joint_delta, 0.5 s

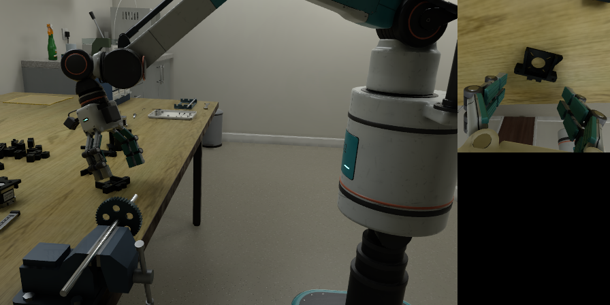R joints -10 74 130 15 110 36, 717 183 53, -39 17 -91, -40 -92 0, 99. Torso joints 147. Camera 415 1008 362, 5 -95 -30, -100 -7 4

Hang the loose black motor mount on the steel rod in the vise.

R499507501500499502500
